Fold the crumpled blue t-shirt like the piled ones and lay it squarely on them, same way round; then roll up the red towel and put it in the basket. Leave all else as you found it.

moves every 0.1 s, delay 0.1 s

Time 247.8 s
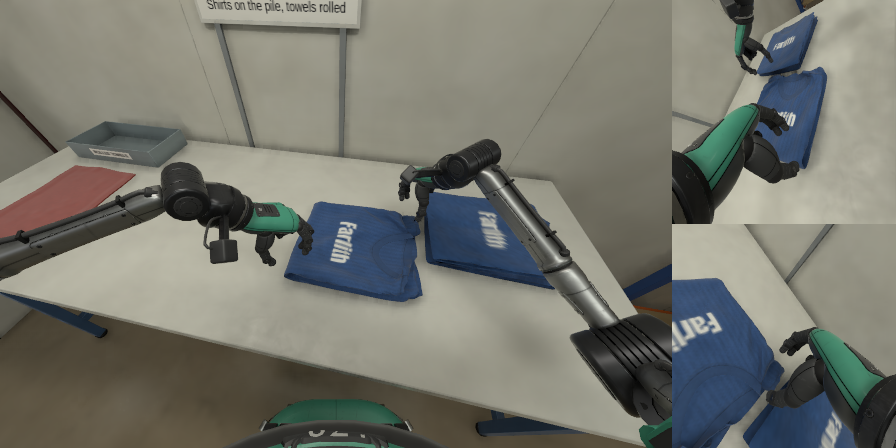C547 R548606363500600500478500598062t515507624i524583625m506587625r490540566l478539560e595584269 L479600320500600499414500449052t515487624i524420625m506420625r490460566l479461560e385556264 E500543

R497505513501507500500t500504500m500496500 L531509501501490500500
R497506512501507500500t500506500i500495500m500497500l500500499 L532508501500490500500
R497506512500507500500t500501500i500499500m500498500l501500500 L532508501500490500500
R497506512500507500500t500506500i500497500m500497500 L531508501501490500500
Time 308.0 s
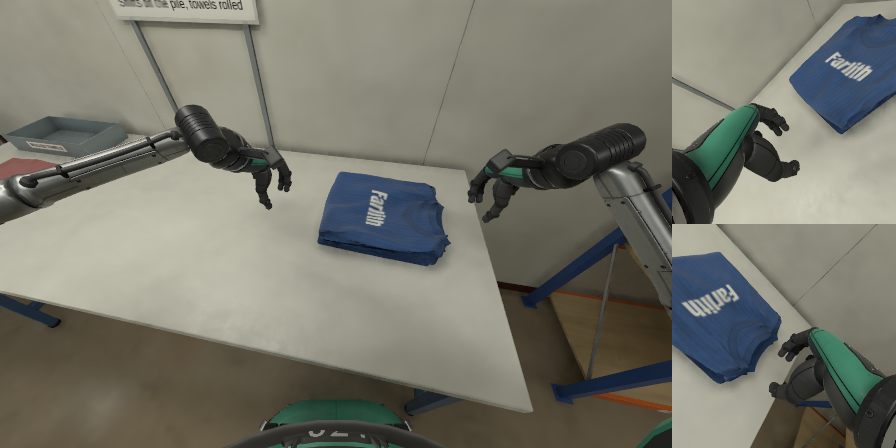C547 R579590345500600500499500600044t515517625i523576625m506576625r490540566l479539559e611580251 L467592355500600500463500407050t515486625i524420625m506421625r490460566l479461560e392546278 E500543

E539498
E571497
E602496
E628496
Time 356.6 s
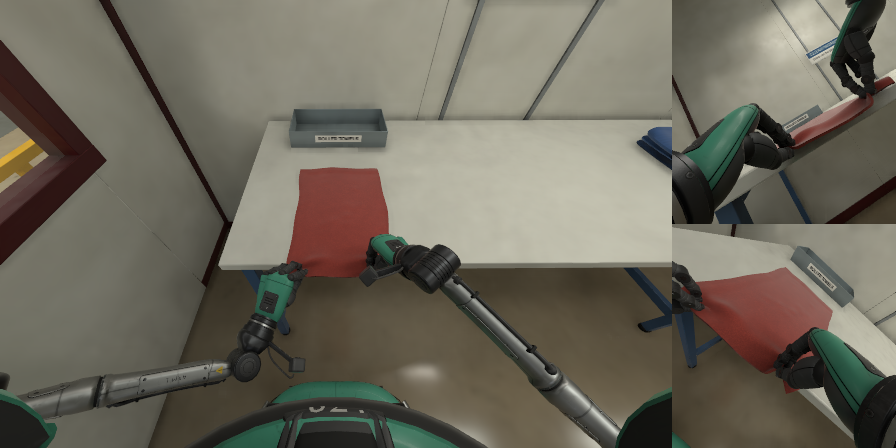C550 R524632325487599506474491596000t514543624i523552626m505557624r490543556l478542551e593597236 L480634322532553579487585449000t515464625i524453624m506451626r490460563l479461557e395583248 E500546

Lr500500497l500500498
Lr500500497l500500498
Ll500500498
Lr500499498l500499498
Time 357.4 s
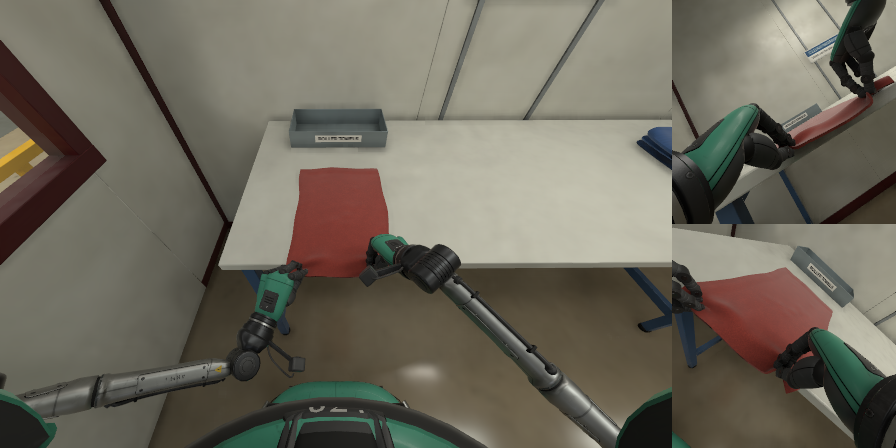C550 R524631325487599506474491596000t514543624i523552626m505557624r490543556l478542551e593597236 L480634322531555578486584447000t515464625i524453625m506450626r490459557l479459552e394582248 E500546

R500497501 L500495502493500502500r500498499
R500497500 L500494502492500502500
R500497500 L500494502492500502500
R500496501 L500493501492500502500
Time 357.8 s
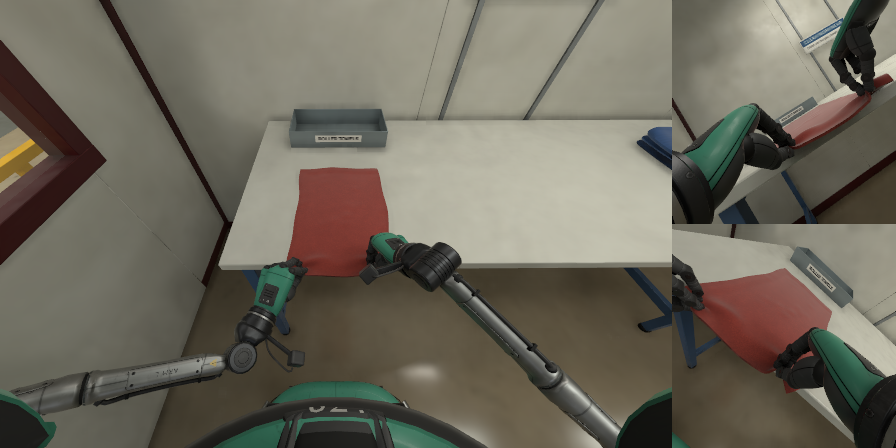C550 R524630325487599506474491596000t514543624i523552626m505557624r490543556l478542551e593597236 L480632323530563572484577439000t515464625i524453624m506451626r490457556l478458551e392579248 E500546

R500496501 L501494501492500502500
R500497500 L500494502492500503500
R500497500 L500494502492500503500t506455474
R500497501 L500494502492500502500
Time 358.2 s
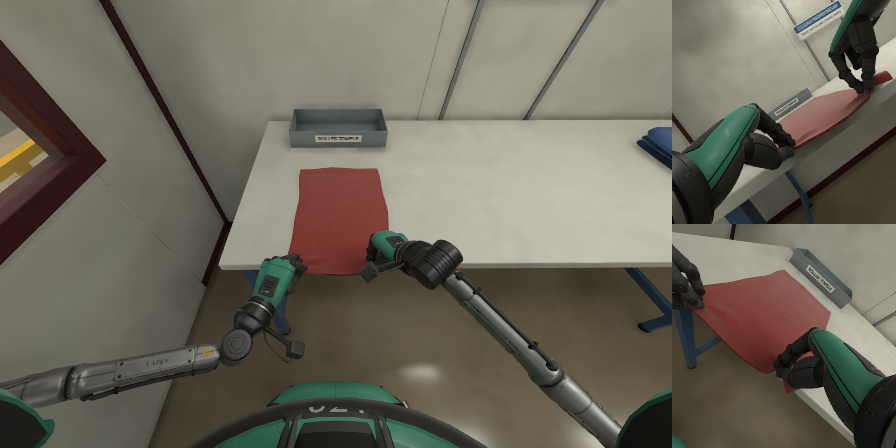C550 R524629326487599506474491596000t514543624i523552626m505557624r490543556l478542551e593597237 L480630323527572563481569430000t515464625i524454624m506451626r490457556l478458551e390576248 E500546

R500497501 L501494502491500502500
R500497501 L501494502491500502500
R500497502499500500500 L500495503492500502500
R500497503498500500500 L500496504492500502500
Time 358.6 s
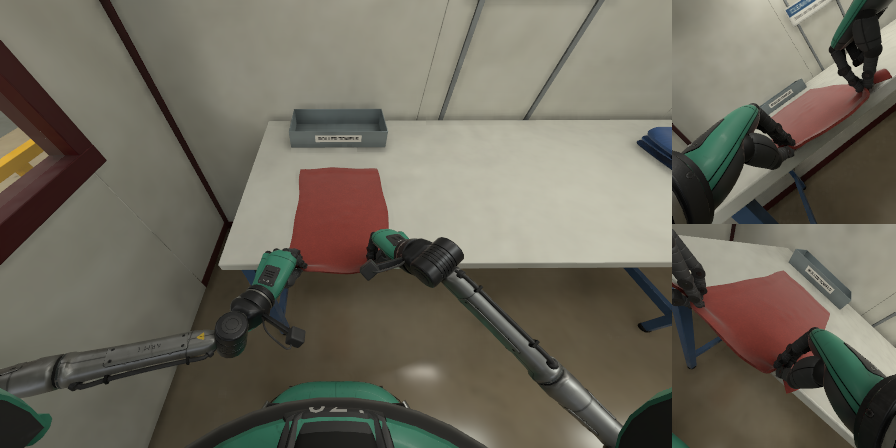C550 R524628326487599506474491596000t514543624i523552626m505557624r490543556l478542551e593597237 L480628324525581554479559422000t515464625i524454624m506451626r490457556l478458551e388574250 E500546

R500498504 L500496506492500502500
R500498505498500500500 L500496506491501501500
R500498504 L500497505491501501500
R500497505498500500500 L500496505492500502500
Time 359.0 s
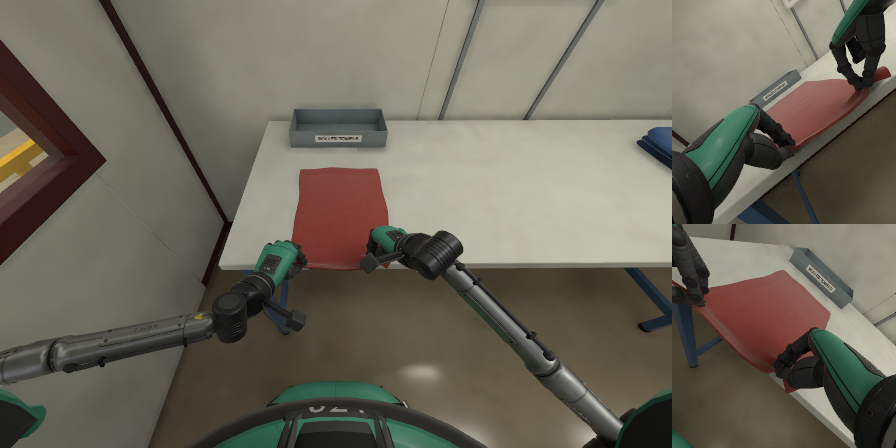C550 R524627327487599503474494596000t514543624i523552626m505557624r490543556l478542551e592597240 L480627325523587543477548415000t515464625i524454624m506451626r490457556l478458551e388571253 E500546

R500498504 L501496505492500502500e500492513
R500498504498500501500 L501497506492500502500
R501497505 L500497506492500502500
R500497505498500500500 L500496505491500501500
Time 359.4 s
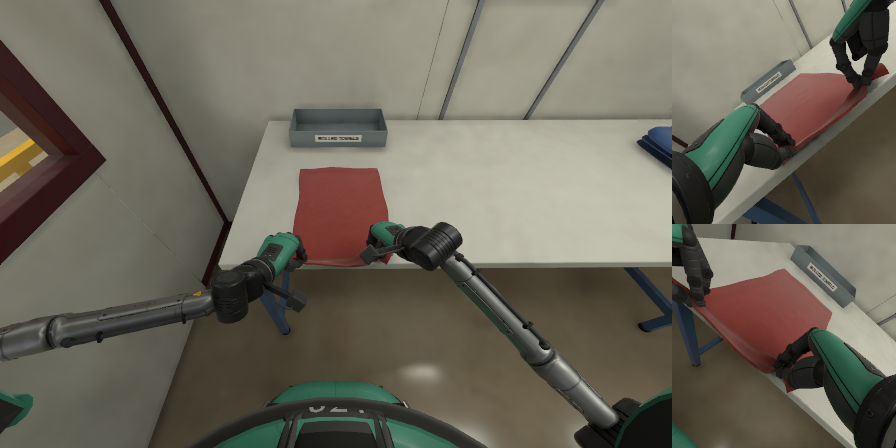C550 R524626329487599501474496596000t514543624i523552626m505557624r490543556l478542551e592597243 L480626327521592532476537410000t515464625i524454624m506451626r490457556l478458551e388568258 E500546

R500498504498500500500 L500496506491500501500
R500498504498500500500 L500497506492500502500
R500498504498500500500 L500498506492500502500
R500498505498500500500 L500498506491500502500
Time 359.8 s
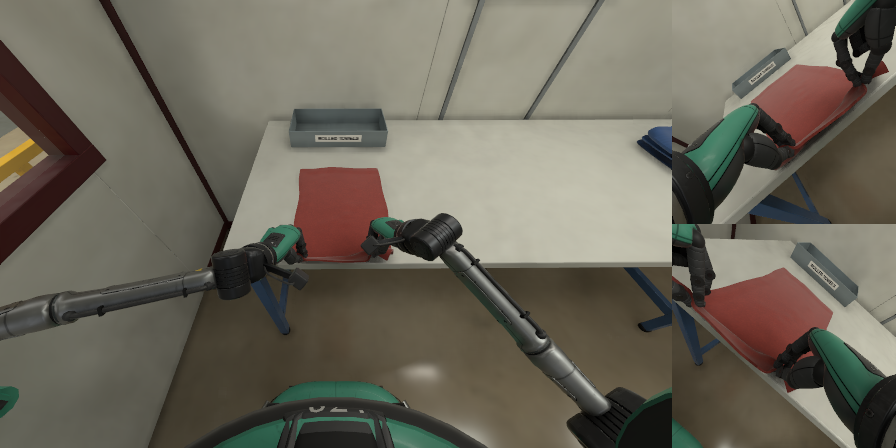C550 R524625331487599498474499597000t514543624i523552626m505557624r490543556l478542551e591597245 L480625329519596520475525406000t515464625i524454624m506451626r490457556l478458551e389565262 E500546

R500499506497500500500 L500498507491501501500
R500500506497500500500 L500499507492501501500
R500501506497500500500 L500501507492500501500
R500501506496500500500 L500501508492500502500
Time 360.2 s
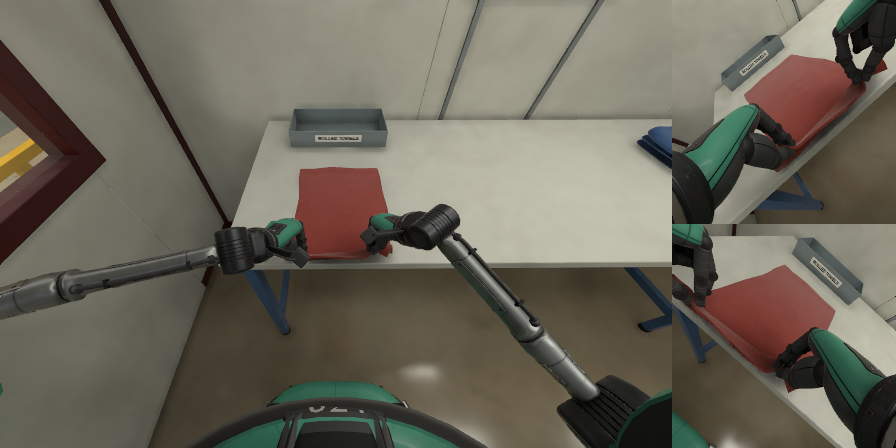C550 R524625333487599494474502596000t514543624i523552626m505557624r490543556l478542551e589597249 L480625331517598508474512404000t515464625i524454624m506451626r490457556l478458551e390563266 E500546

R500501507496500500500 L500501508491500502500
R500501507496500500500 L500501508491500501500
R500502507496500500500 L500501508492500501500
R500501507496501500500 L500502508492500502500
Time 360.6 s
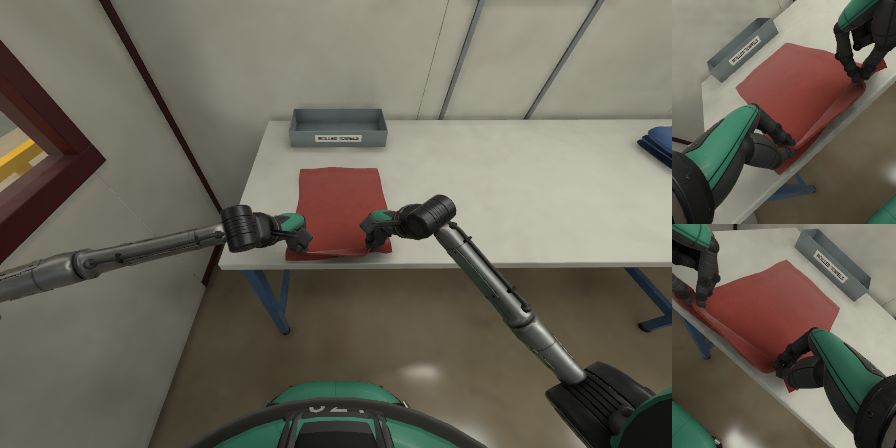C550 R524625336487598488474508596000t514543624i523552626m505557624r490543556l478542551e587597253 L480625334515599495474499403000t515464625i524454624m506451626r490457556l478458551e393562271 E500546

R501503507496501500500 L501503508492500502500
R501504508496500500500 L500504508492499501500
R500507508495500500500 L500507508492499500500e508497510
R500508507495500500500 L500509507493500500500
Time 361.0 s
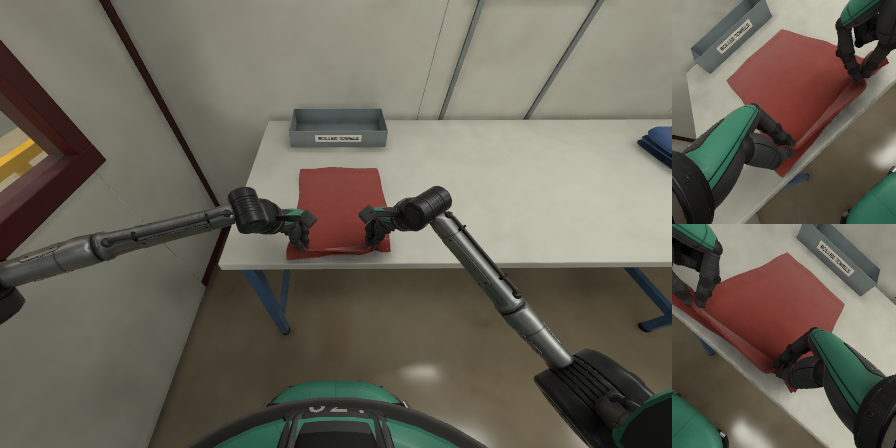C550 R524627339487597482474514596000t514543624i523552626m505557624r490543556l478542551e585596257 L480627337513598483475487404000t515464625i524454624m506451626r490457556l478458551e396562276 E500546

R500508506496500500500 L500507506495500500500
R500506504497501500500 L500506504497500501500
R501503502 L499504503
L500502500500500500500
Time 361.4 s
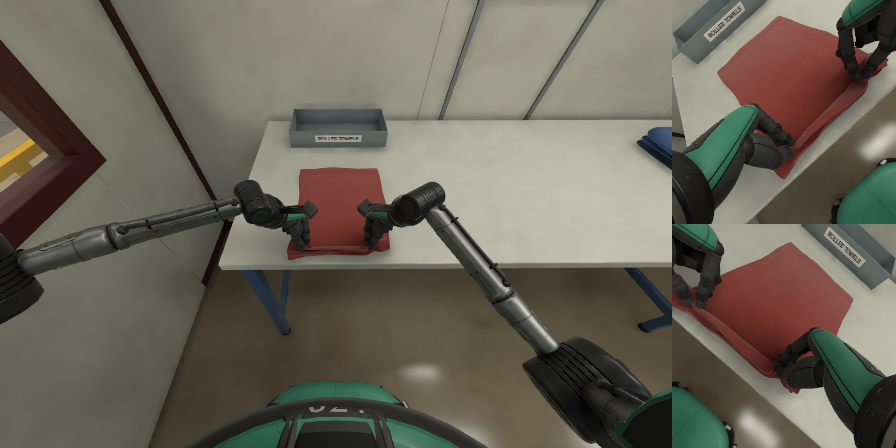C550 R524630341487596476474520594000t514543624i523552626m505557624r490543556l478542551e583596261 L480630340513596475475479406000t515464625i524454624m506451626r490457556l478458551e399562279 E500546

R500500500500500500500
R500500500 L500501500
hold
hold
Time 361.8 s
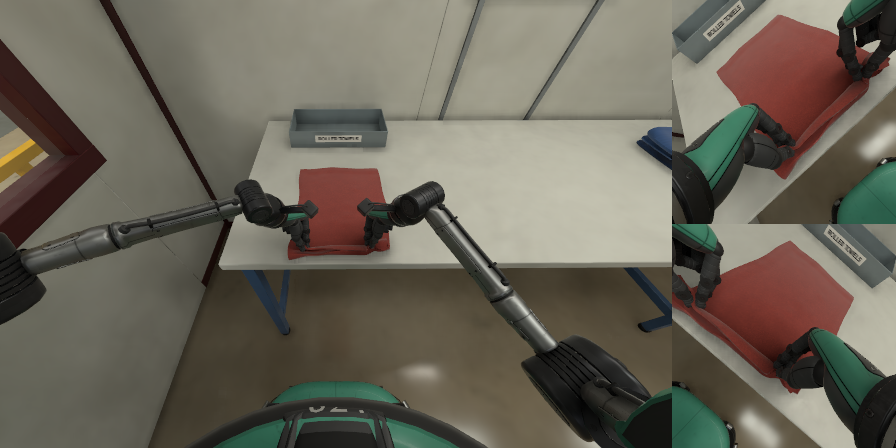C550 R524630342487596475475521594000t514543624i523552626m505557624r490543556l478542551e583596261 L480630340513596475475479406000t515464625i524454624m506451626r490457556l478458551e400562279 E500546

R501499500 L500500499500499500500
R501498499500502500500 L499499498500498500500
R501497498500503501500 L499497497500497499500
R500495497499504501500 L499496497500496499500
R500494496499504501500 L499495496500495499500
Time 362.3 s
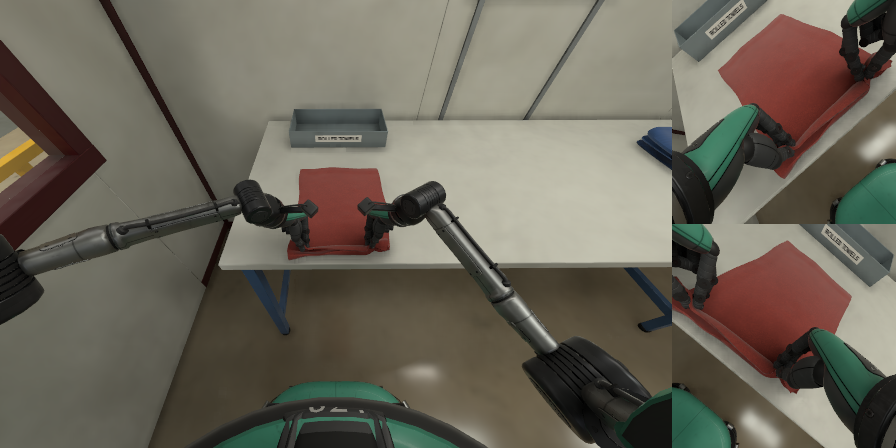C550 R524629341485596476477520595000t514543624i523552626m505557624r490543556l478542551e583596260 L480630339514596475477479405000t515464625i524454624m506451626r490457556l478458551e399562279 E500546

R500494496500504502500 L499493496499495498500
R501494496500505502500 L499493496499495498500
R501493496500505501500 L499493496500495498500
R501493496499505501500 L499493496500495498500
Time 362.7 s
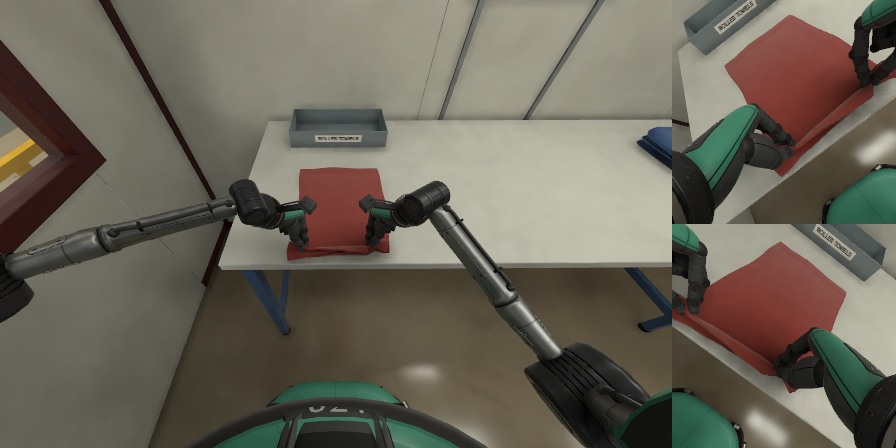C550 R524627339482595476482521596000t514543624i523552626m505557624r490543556l478542551e583597259 L480627338518595476484479404000t515464625i524454624m506451626r490457556l478458551e397561277 E500546

R501492497499505502500 L499492497500495499500
R500492498500505502500 L499492498500495499500
R500492498500505501500 L499492499500495499500
R501492498500506501500 L499492499499495498500
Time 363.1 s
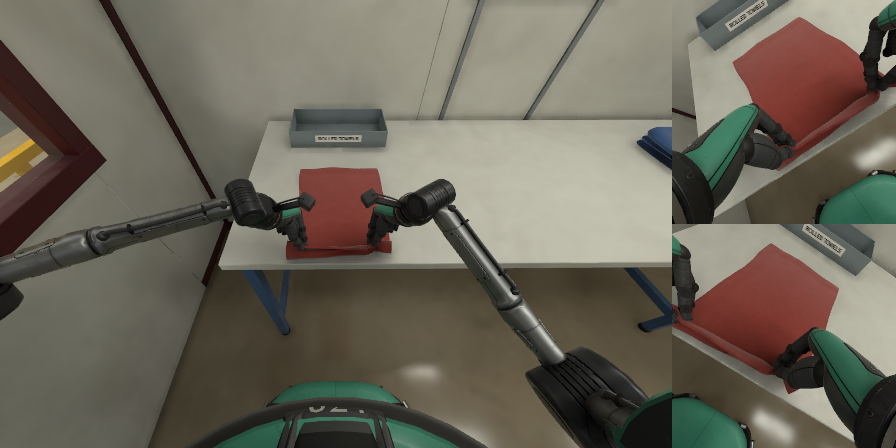C550 R524624338478595477489521597000t514543624i523551626m505557624r490543556l478542551e583597257 L479624336522595478491479403000t515464625i524454624m506451626r490457556l478458551e396561276 E500546

R501492499500505501500 L500492499499495498500
R500493499500505501500 L500493499500495499500
R500493499500504501500 L500493499500496499500
R501495499500503501500 L500495499500497499500
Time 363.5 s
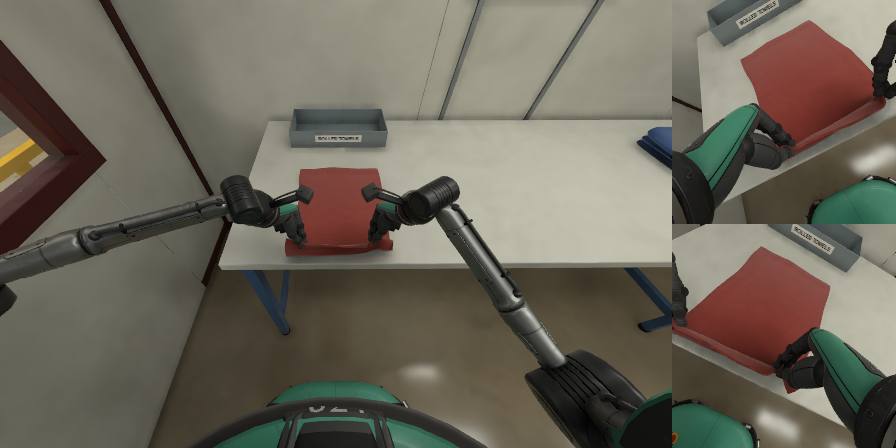C550 R524620338474594479496521598000t514543624i523551626m505557624r490543556l478542551e583598257 L479621336526594479498479402000t515464625i524454624m506451626r490457556l478458551e395560275 E500546

R501497500500502501500 L499497499
R500498500 L500498499
L500499500
hold
